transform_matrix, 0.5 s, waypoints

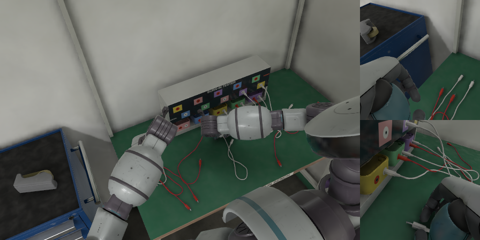R 717 -138 -2, 29 1 -96, -8 -100 -4, 6, tips 24 39 133, 26 77 135, 9 54 93. L 636 250 214, 17 -29 -94, -49 -85 18, 7, tips 24 -39 133, 26 -78 136, 9 -54 93. Base. Camera -124 405 1190, 64 -25 -73, -43 -90 -8
right matrix: 0.954 -0.077 0.290 0.717 -0.084 -0.996 0.013 -0.138 0.288 -0.037 -0.957 -0.002; gripper: 0.006; thumb: 0.024 0.039 0.133; index: 0.026 0.077 0.135; middle: 0.009 0.054 0.093
left matrix: 0.857 -0.487 0.166 0.636 -0.429 -0.855 -0.293 0.250 0.285 0.180 -0.942 0.214; gripper: 0.007; thumb: 0.024 -0.039 0.133; index: 0.026 -0.078 0.136; middle: 0.009 -0.054 0.093
base: 0.000 0.000 0.000

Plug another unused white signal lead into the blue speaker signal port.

right matrix: 0.954 -0.077 0.290 0.717 -0.084 -0.996 0.015 -0.137 0.288 -0.039 -0.957 -0.002; gripper: 0.000; thumb: 0.024 0.044 0.134; index: 0.028 0.070 0.136
left matrix: 0.857 -0.487 0.167 0.636 -0.429 -0.855 -0.293 0.249 0.285 0.179 -0.942 0.214; index: 0.026 -0.078 0.135; middle: 0.009 -0.054 0.092
base: 0.000 0.000 0.001
